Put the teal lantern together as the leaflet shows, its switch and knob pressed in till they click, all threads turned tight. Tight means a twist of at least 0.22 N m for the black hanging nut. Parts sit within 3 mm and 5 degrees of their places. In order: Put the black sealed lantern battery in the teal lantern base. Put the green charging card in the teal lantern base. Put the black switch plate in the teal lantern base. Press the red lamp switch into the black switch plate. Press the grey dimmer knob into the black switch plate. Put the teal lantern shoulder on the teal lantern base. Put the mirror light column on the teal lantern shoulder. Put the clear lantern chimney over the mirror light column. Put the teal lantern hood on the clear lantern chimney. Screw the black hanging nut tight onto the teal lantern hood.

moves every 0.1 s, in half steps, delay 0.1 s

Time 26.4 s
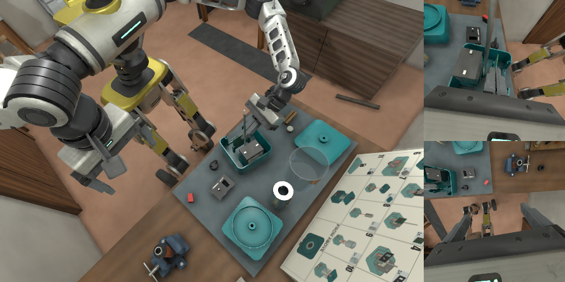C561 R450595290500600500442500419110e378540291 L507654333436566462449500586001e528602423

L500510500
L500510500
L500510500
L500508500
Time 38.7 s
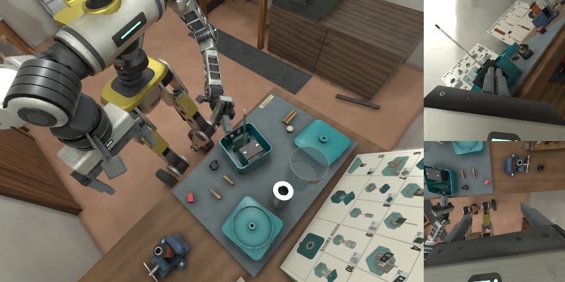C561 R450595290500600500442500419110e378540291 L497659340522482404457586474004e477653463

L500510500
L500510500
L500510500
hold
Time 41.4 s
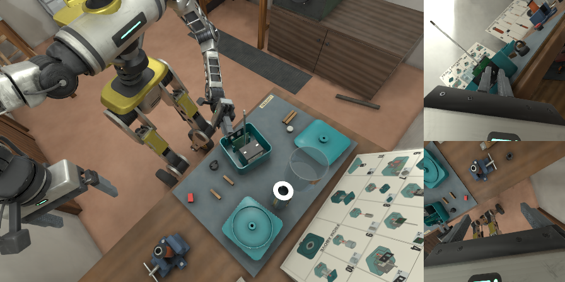C561 R423608271505600497409504459110e352560291 L497661340522483404457586474015e477653462

R484552500505518498500e481566490
R494554506504514497500e489570487
R508552511504510497500e500568484
R518550517503506499500e510564481
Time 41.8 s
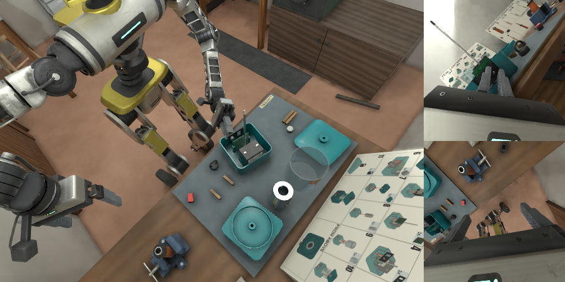C561 R422619272507600500405507468110e349575288 L496661340522483404457586474015e477653462

R529548522e524558476
R539542525500500500500e531556476
R544534528498498499500e539550473
R549526528496494500500e544538476 Le501498498
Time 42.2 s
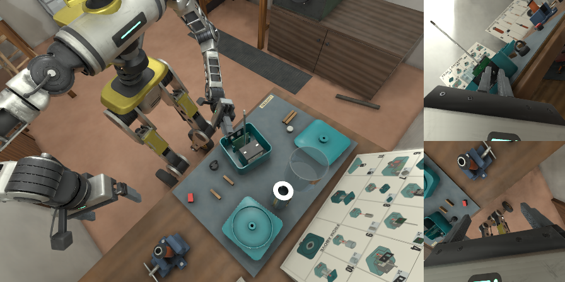C561 R430628278507600500405507469110e356587283 L497661340522483404457586474015e477653462

R552520530491492500500e550526474
R553512528487492500500e556518475
R549506526487490500500e559514479 L500500500
R548502525485490499500e553504481
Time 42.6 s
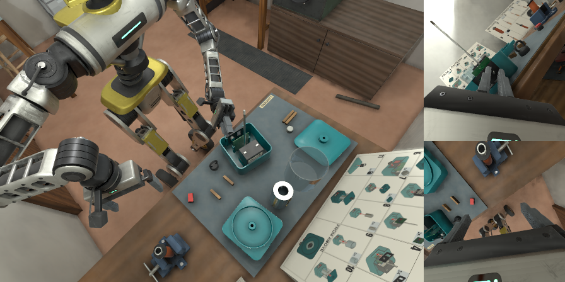C561 R442631284507599492408503462110e368592278 L497661340522483404457586474015e477653462

R544500523483490498500e551494484
R539494521482492500500e549490485
R534492518482492500500e547486489
R531490514482492500500e548484491
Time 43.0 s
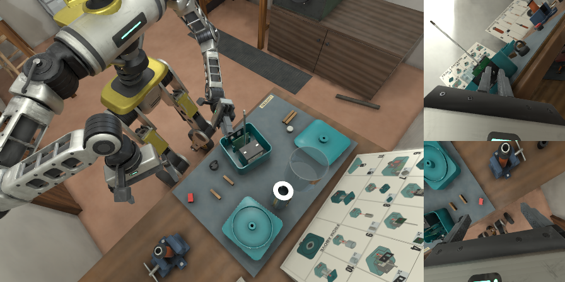C561 R452630289509597477411497455110e380590275 L497661340522483404457586474015e477653462

R527490512483492498500e541482495
R522490510485494499500e534480495
R517490507487496500500e525484495
R513492505489496499500e522488496
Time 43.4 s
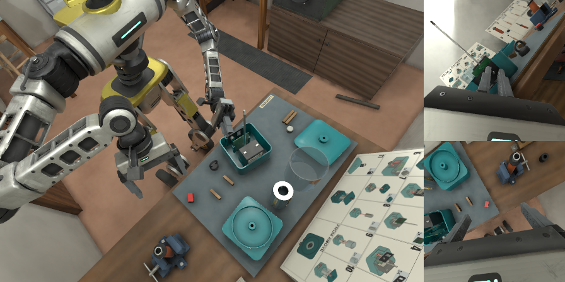C561 R456628291511594467413493452110e388586274 L496661340522483404457586474015e477653462

R512494504492496498500e518490500
R508494502494498499500e513492500
Re506492501
R500500500498500499500
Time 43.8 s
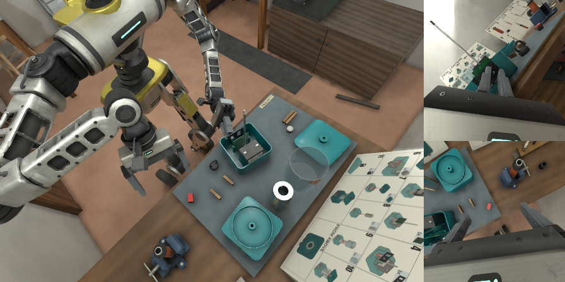C561 R458627291512592463413491451110e390584273 L496661340522483404457586474015e477653462

hold
hold
R500500500500500500482
R502504501 L501502503
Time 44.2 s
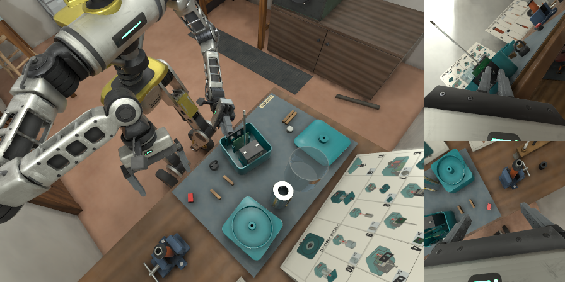C561 R458627291512592463413491451092e390584273 L497661340522483404457586474015e477653462

R502510501496504498470 L499502506
R504518502493508496500 L497502514
R505526503491510495475 L496500520
R507534504489512494500 L497492523504502502500
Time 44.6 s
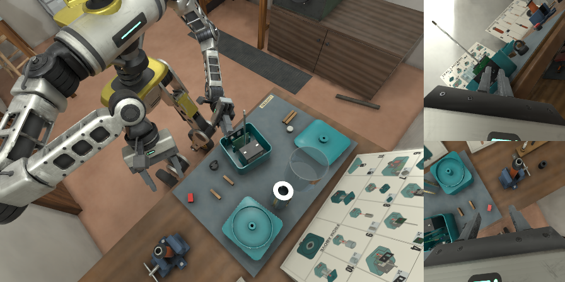C561 R458631292512590458411491456038e393586273 L496662343522483404457586474015e477652465

R508544502486516492496 L498480524510504507497
R512558504481522490500 L508456523520508513500
R515570506477528488500e562534508 L517436518528512519497
R515572506476528485500e567520511 L528430511533516522500e480502503
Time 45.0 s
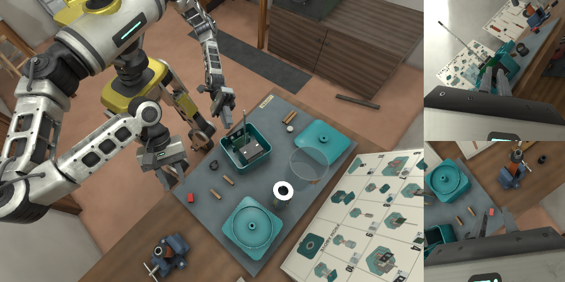C561 R461643292510582444404493472034e403592274 L498653348517499402447584489009e474650472

R511570506476526485500e571510515 L536434505539516525500e513508475
R511558506482522488500e566508517 L546444495544518528500e567502450
R509540505486516492500e551504516 L559456484548518533500e609492418
R504524502491510495500e533500511 L562466469552520534500e616484385
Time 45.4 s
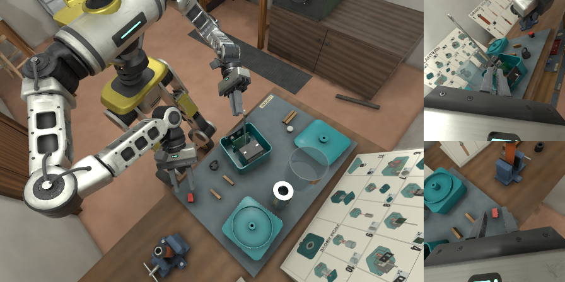C561 R463656293507572431401499489034e417594278 L508640346501532405431569523009e487650462

R500510500e513498505 L557482458555522534503e611466369
L548492448553522533503e604444372
L534502441551520532495e585432375
L521508434549520531500
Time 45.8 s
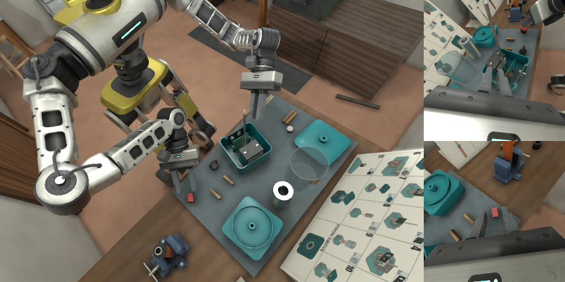C561 R463657293506571429400500491034e418594278 L519638335474563427424533556007e509639433

L503514436544518528500
L488522442535514523500
L477526458524508515500
L474526477512504507500
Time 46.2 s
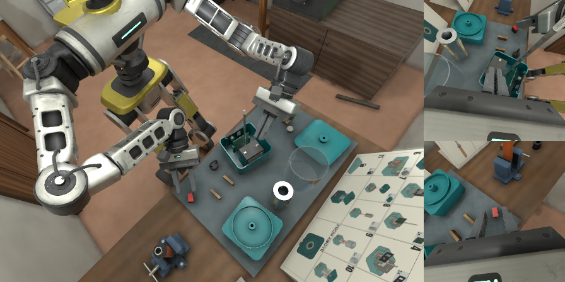C561 R463657293506571430400500491034e418594278 L516642322454574451428501570004e513627411

L480522491505502503500
L488516498
L494508499
hold
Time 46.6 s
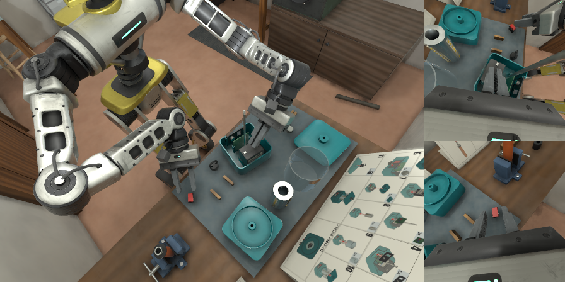C561 R463657293506571430400500491034e418594278 L513645322453574452429499570004e512628410

hold
R502504496
R503508495e504490500
R503518490500502500500e512488504
R504524488e504496500
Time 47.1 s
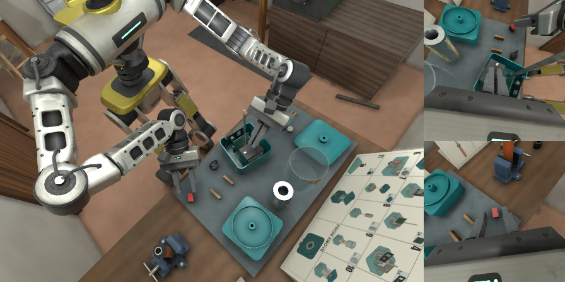C561 R464659292506571429400500492034e419593279 L513645322453574452429500570004e512628410

R501528485e498504499 L500502500
R501528485
R501520489
R500510496
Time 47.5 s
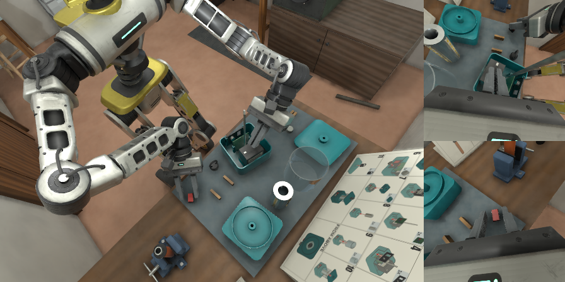C561 R464664289505571429400500492034e419594279 L513645322453574452429500570004e512628410

R499504497
hold
hold
hold
R500500500500500500467
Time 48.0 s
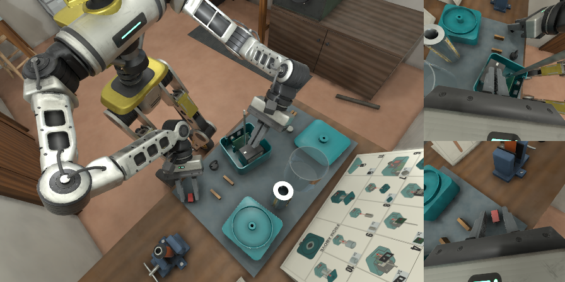C561 R464665289505571430400500492034e419594279 L513645322453574452429500570004e512628410

hold
hold
hold
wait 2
R500496500 L500502500
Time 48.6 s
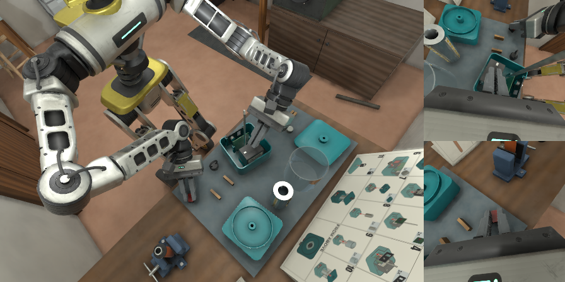C561 R464665289506571430400500492014e419594279 L513645322453574452429500570004e512628410

R500492500 L500506500
R501486503501502498500 L500510500
R501480507500504496500 L500514500
R501478523502510488500 L500514500
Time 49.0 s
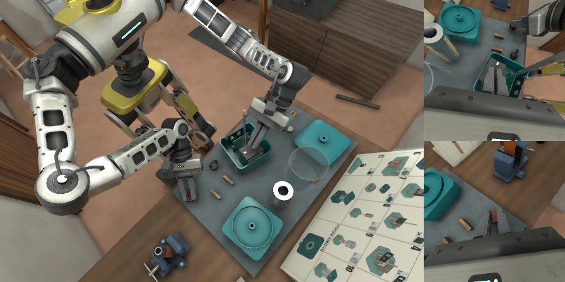C561 R464662290506571430400501493014e419593278 L513647322453574452429500570004e511629411

R502480544502518476500e526500511 L500510500
R504484570502530462500e555498525 L500508500
R505486589504540450500e573496534 L500510500
R508488595508548443500e584490547 L500510500
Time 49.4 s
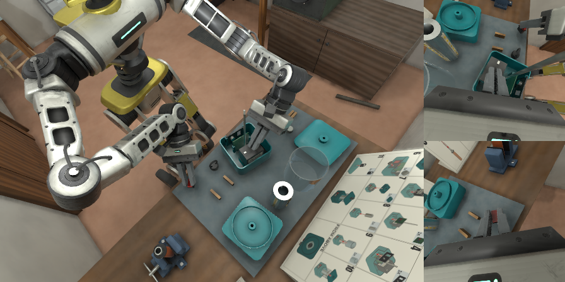C561 R465658307511570430408534519014e429593283 L513649321453574452429500570004e511629411

R513490595510552435500e590488561 L500512500
R516494590512556431500e585482566 L500516500
R519498583515558429500e578476571 L499518502
R527500573519560426500e568468572 L499522502
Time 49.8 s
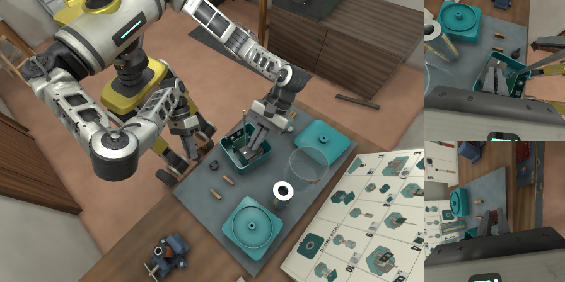C561 R469657326518569430453568556014e448589298 L513649321453573451429501570004e511629411

R531504566521558427500e561456578 L500524500
R536506560524558429500e551454579
R543510555527558428500e536478564 L499526502
R551512550529558429500
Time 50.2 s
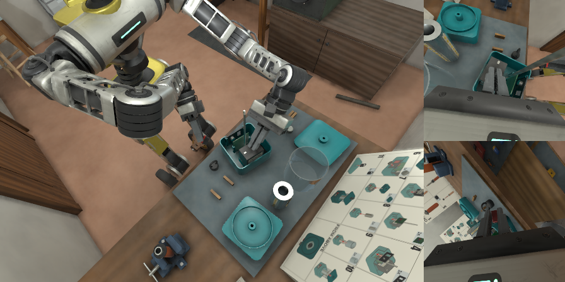C561 R476658338525569433513567573014e459581314 L513649321452573451429501570004e511630411

R556514548530558430500
R564514545534558432500
R569516546534556436500
R565516535529548445500
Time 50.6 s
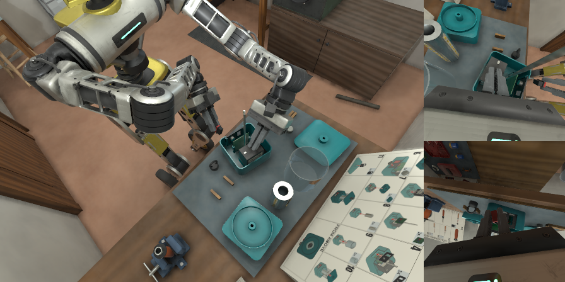C561 R491661350533571437575522563014e461591319 L513649321452573451429501570004e511630411

R558514522523538456500
R543508505518524471500
R527504492510510485500
R517502489503504495500
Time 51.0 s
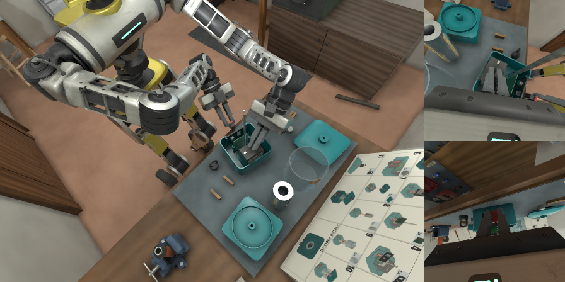C561 R499663351536571439586500552014e461596320 L513649321452573451429501570004e511630411

R510502490
hold
hold
hold
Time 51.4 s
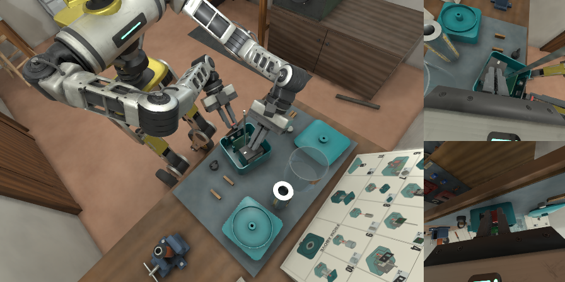C561 R500663350536570439586500551014e461596320 L513649321452573451429501570004e511630411

hold
hold
R502502496
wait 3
R506502494
R508502489502500501500
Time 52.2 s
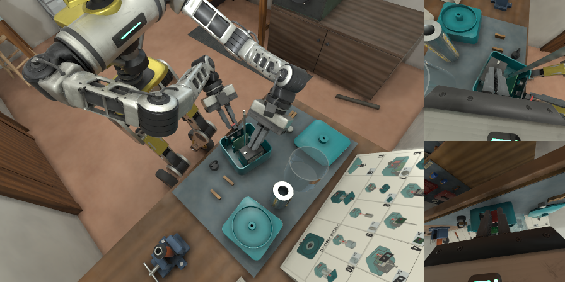C561 R500663349536570439586500551014e461596320 L513649321452573451429501570004e511630411

R508502486
R506502489502498501500
R504502493
R505504496
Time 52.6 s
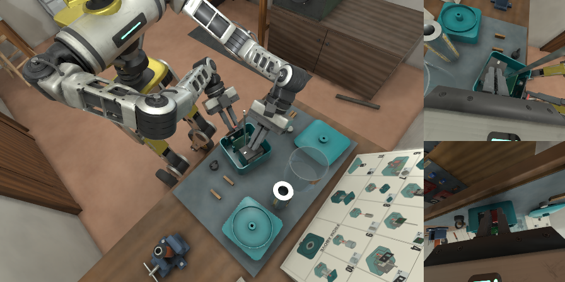C561 R501663347536571440586500552014e460595318 L513649321452573451429501570004e511630411

hold
R504502500
R503500499
R502498496
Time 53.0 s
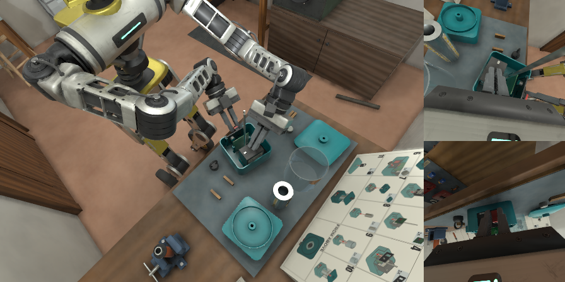C561 R502663347536571440586500552014e460595318 L513649321452573451429501570004e511630411

hold
R501500494
R504502493
R506504494
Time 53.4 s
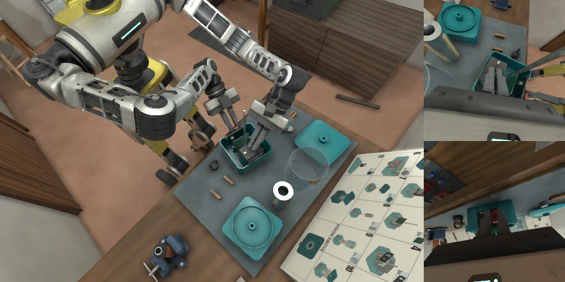C561 R502663346536571440586500552014e460595317 L513649321452573450429501570004e511630411

R505504496
hold
hold
R503500495
R504500493 L499528502
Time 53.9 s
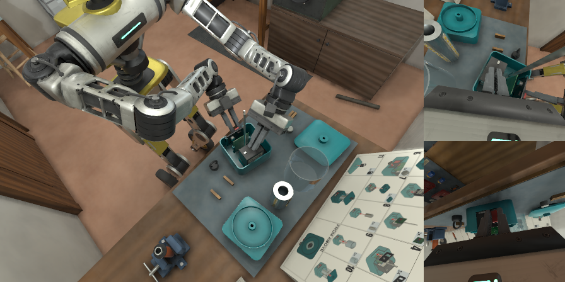C561 R502663346536571440586500552014e460595317 L513649321452573451429501570004e511630411

R505502491 L499530502
R507502490 L499532502
R507502488 L499534502
R508502484 L499536502
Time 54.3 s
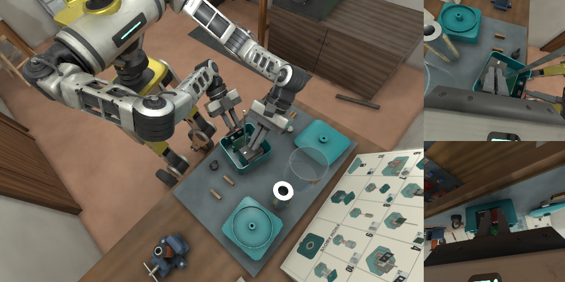C561 R503663345536572440585500552014e460595316 L513649321452572450429501570004e511630411

R510500481
R511500479 L499538502
hold
hold
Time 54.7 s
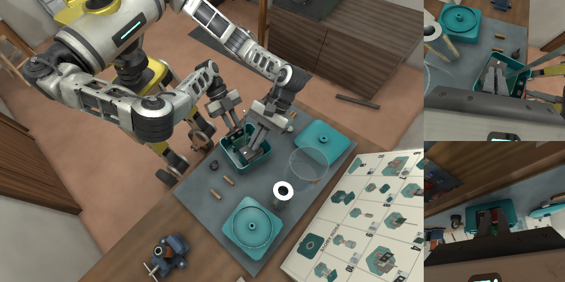C561 R503663345536572441585500552014e459595316 L513649321452572450429502570004e511630411

R510502485
R508502489
R505500491
R503500495
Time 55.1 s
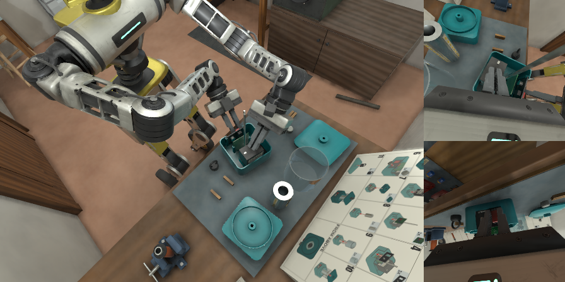C561 R503663345536572441585500552014e459595316 L513649321452572450429502570004e511630411

R501502498
R499502502
hold
hold
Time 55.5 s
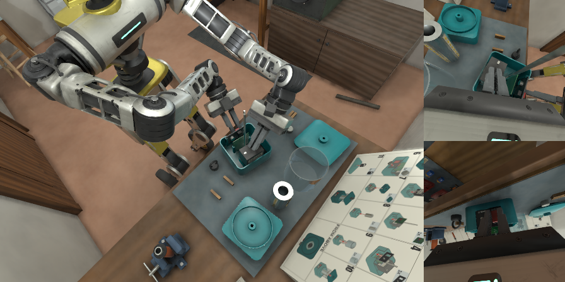C561 R503663345537571440586500552014e460595316 L513649321452572450429501570004e511630411

R501502498500500500511
hold
hold
hold
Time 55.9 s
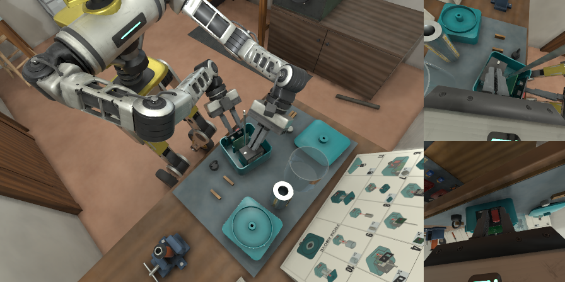C561 R503663345537571440586500552025e460595316 L513649321452572450429501570004e511630411

R504502497
hold
hold
hold
R500498500 L499532502
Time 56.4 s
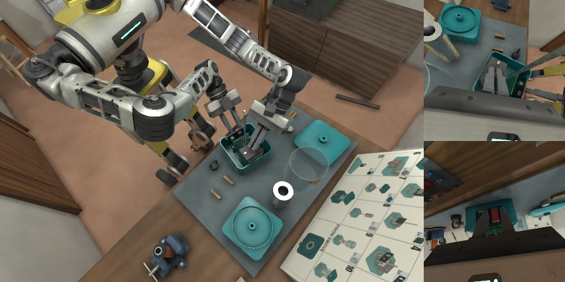C561 R503663345537571440586500552025e460595316 L513649321452572450429502570004e511630411

R498496504 L499528502
R496492507 L499516502
R494488511502500501500 L501502503
R483482511506502501500 L508484502
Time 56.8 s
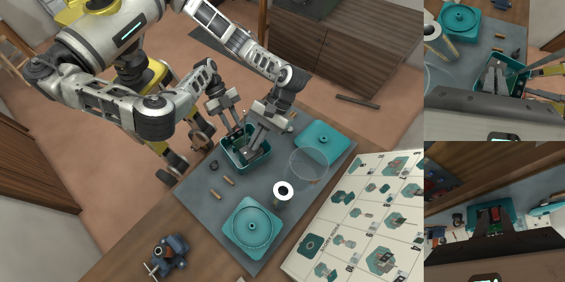C561 R501661347536572441586500552025e460594317 L514649321452574452429500570004e511630411

R467476507512506502496e491486479 L518468505501498498507
R447468492525514504500e473480449 L532468512498490499500e508490506
R432464479537518504494 L546484524500480500518
R428460461546524507500 L560512541497466501500
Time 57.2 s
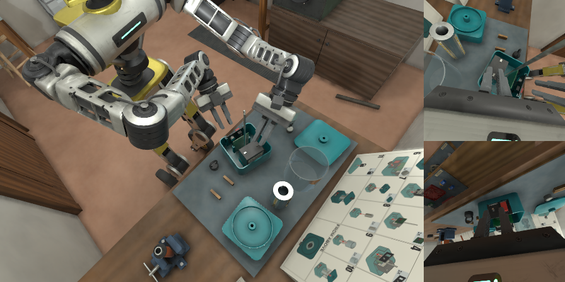C561 R491654345530582451590493543015e454591305 L520643324457574448423500564029e513628413

R434454445554528509494 L570532555495452502511
R453452430558528510500 L574548569494444503500
R477452420560528511500 L575554572494442503500e471550593
R506458417561530510500 L572554570495444502500e466544581
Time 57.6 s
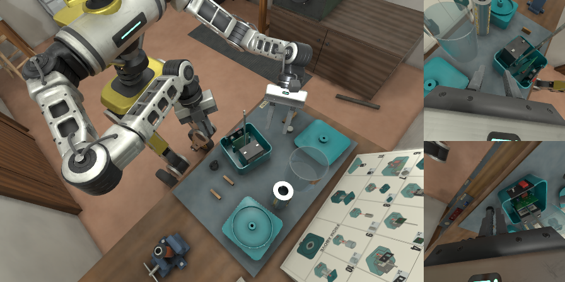C561 R481643331516598486597486519008e427589282 L536653339480570432404501529040e510638433

R532464422561530510500 L565546562495450502500e469532567
R561476433559530509500 L546534545496464503500e476520546
R583486447554528509503 L528522528497478501500
R594498468550524508503 L515512515
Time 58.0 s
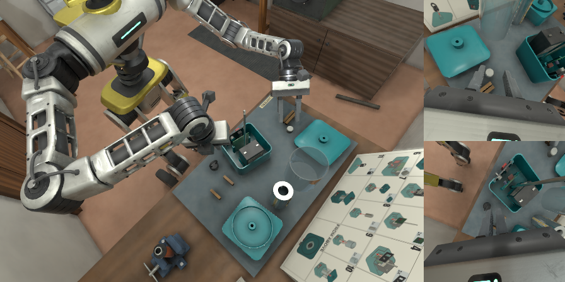C561 R493637316511596527599491491011e419592278 L547660349500568427400500500040e505643444

R597508488543522505496 L505504503500498500500
R580520506532518503500
R558528519521512502500
R531530528511506501500
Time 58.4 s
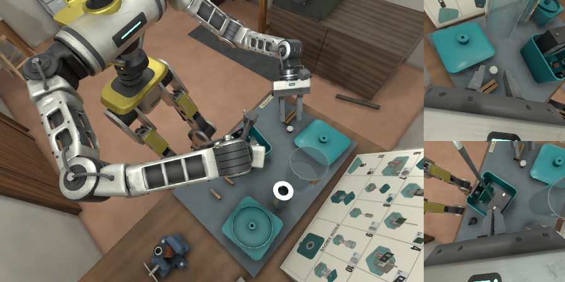C561 R510641316513585550597499476004e431598285 L548661350501568427400500499040e504643445

R511528531
R501520523500502500500
R499514515
hold
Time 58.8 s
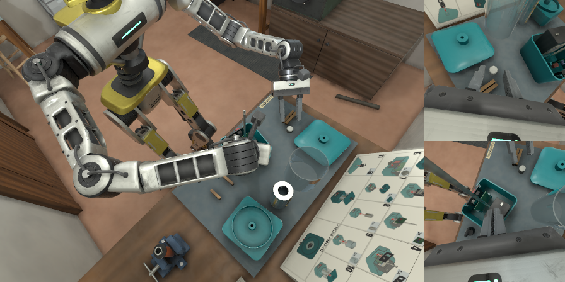C561 R511645321513585552597500475004e432600287 L548661350501568427400500499040e504643444

R499502502
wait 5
R499500502
hold
hold
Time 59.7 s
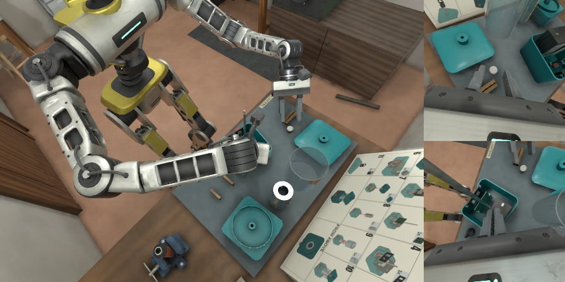C561 R511645321514585551597500475004e432600286 L548661350501568427400500499040e504643444

hold
L500504500
L500506496
L499514488
L500522484
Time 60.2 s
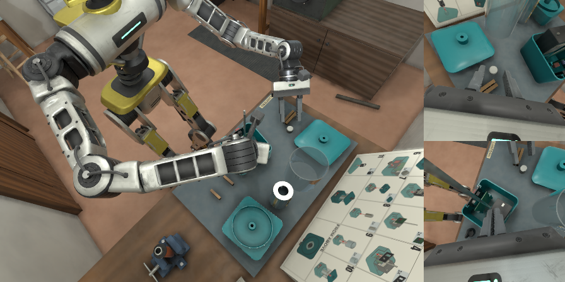C561 R511645321514585551597500475004e432600286 L547662348500568427400500499040e504643444

L500526484
L500526487
L501518489
L501510494
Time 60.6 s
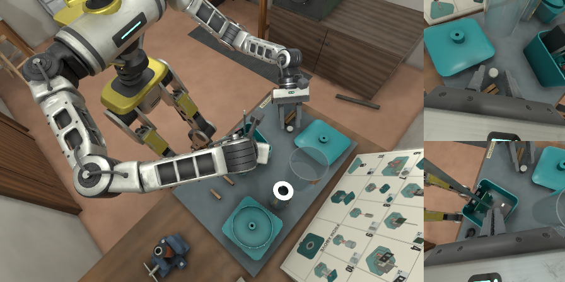C561 R511645321514585551597500475004e432600286 L548667345500568427400500499040e503644441

L499504497
hold
hold
L500500500500500500460
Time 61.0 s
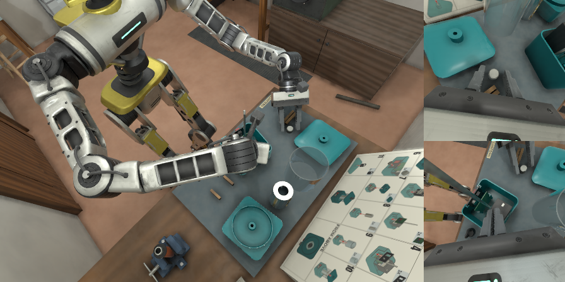C561 R511645321514585551597500475004e432600286 L547668345501568427400500499040e503644441

hold
hold
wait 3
R500502500 L500498500
R500506500 L500492500
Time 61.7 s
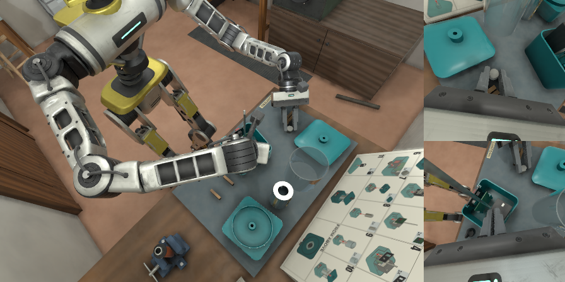C561 R511645321514585551597500475004e432601286 L547668345500568427400500499021e503644441

R501510498 L499484502501500498500
R501514498 L494476503500502496500
R500514500 L477468508500510484500
R499510502 L460464515499518472500
